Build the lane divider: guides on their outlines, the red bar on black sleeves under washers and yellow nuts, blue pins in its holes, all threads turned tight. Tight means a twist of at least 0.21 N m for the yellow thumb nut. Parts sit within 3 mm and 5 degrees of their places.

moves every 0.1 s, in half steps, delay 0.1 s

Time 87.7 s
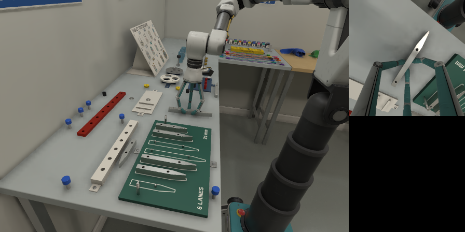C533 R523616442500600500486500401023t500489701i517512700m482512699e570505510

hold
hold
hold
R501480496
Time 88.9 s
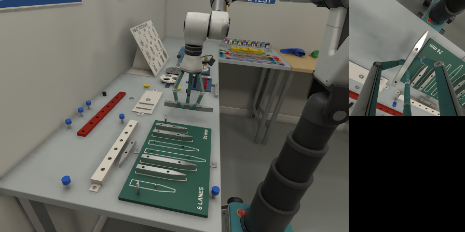C533 R517599421500600502485502401023t500488701i517512700m482512699e557498501

R469494357e413514393
R467496360500504500500e420510385
R467496360
R467500360502502501500
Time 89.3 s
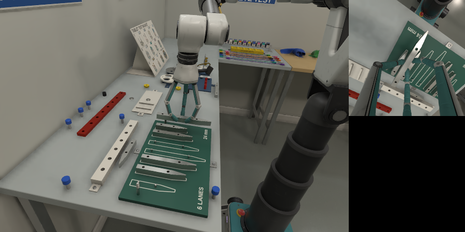C533 R511598397501600503483503401023t500488701i517512700m482512699e540500481

R468508366502502501500
R474524387
R482540414
R491544451
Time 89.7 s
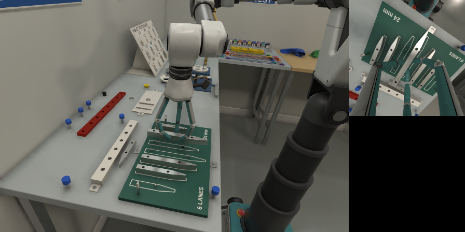C533 R506602375501600504482504402023t500488701i517512700m482512699e530504459

R496538476
R501522494e500512492
Re499500496
hold
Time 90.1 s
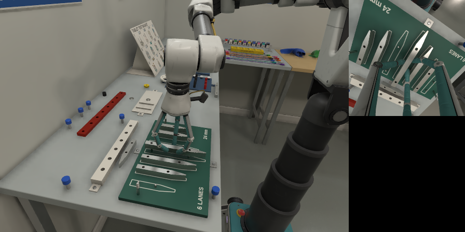C533 R505608370501600504482504402023t500488701i517512700m482512699e529509452

R501496498
hold
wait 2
R502498500501500498500
R502502501501502496500
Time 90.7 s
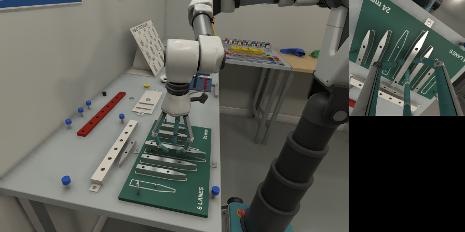C533 R505608370500600503482503402023t500488701i517512700m482512699e529508452

R502504501
R502506500500500498500
R502508500500500498500
R501510498
